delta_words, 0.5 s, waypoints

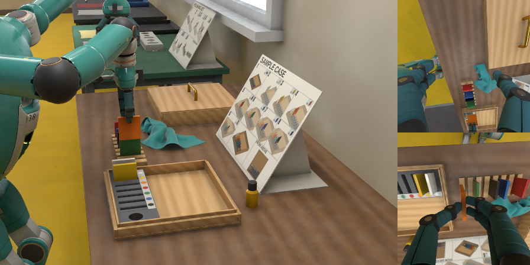R -190 478 1339, 1 100 7, -24 -6 97, 3, tips 0 -10 145, 12 10 146, -12 9 147. L -271 361 1761, 1 100 -1, 100 -1 1, 110, tips 0 64 146, 12 -63 146, -12 -63 146. Base. Camera 638, 0 36 93, 100 0 0

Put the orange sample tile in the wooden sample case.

R down 1 near 135 tipaway 2 tipright 7 close 3t500515492i500489495m500488495 L near 1 tipaway 0 open 1t500500500i500500500m500500500
